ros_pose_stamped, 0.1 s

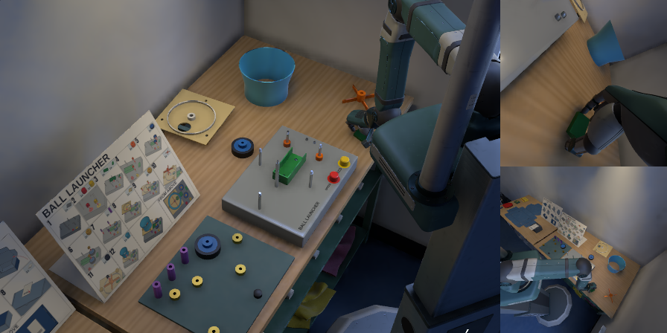R 520 -44 856, 11 -32 -94, 94 33 0, 38, tips 15 10 124, 15 83 125, 7 44 74. Base. Camera -683 785 2249, 63 -24 -74, -35 -94 0
pose: {position: {x: 0.5204, y: -0.0442, z: 0.8555}, orientation: {x: 0.571, y: 0.803, z: -0.099, w: 0.140}}
gripper: {position: 0.0378}
thumb: {thumb_x: 0.0151, thumb_y: 0.0104, thumb_z: 0.1245}
index: {index_x: 0.0152, index_y: 0.0830, index_z: 0.1253}
middle: {middle_x: 0.0065, middle_y: 0.0435, middle_z: 0.0736}
base: {forward: 0.0000, left: 0.0000, turn_left: 0.000}

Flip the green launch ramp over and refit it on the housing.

pose: {position: {x: 0.5222, y: -0.0480, z: 0.8554}, orientation: {x: 0.574, y: 0.800, z: -0.100, w: 0.140}}
gripper: {position: 0.0312}
thumb: {thumb_x: 0.0151, thumb_y: 0.0144, thumb_z: 0.1244}
index: {index_x: 0.0153, index_y: 0.0783, index_z: 0.1254}
middle: {middle_x: 0.0065, middle_y: 0.0436, middle_z: 0.0739}
